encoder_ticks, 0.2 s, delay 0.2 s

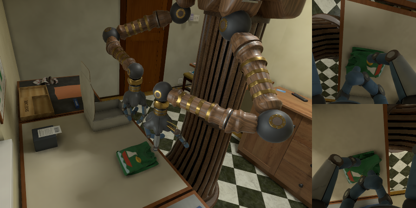R joints 26 69 -114 119 60 -79 -31, 435 27 936, -1 3 -100, -66 75 3, 32, tips 0 -24 177, 146 0 157, 0 27 179, 26 0 113. L joints 85 57 -121 134 47 -92 -59, 402 266 936, 0 -3 -100, 43 90 -3, 31, tips 0 24 176, 146 0 157, 0 -27 179, 26 0 113. Torso joints 503. Base. Camera 759 968 1568, -38 -80 -47, -92 38 9
2342,2836,752,3399,2731,1151,1691,32,0,-24,177,146,0,157,0,27,179,26,0,113,3017,2702,672,3575,2583,1000,1382,31,0,24,176,146,0,157,0,-27,179,26,0,113,503,0,0,2048

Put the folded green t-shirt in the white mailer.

2318,2848,730,3363,2735,1194,1546,32,0,-24,176,145,0,158,0,27,180,25,0,113,2977,2729,654,3542,2587,1058,1260,31,0,24,177,145,0,157,0,-27,179,25,0,113,503,0,0,2048
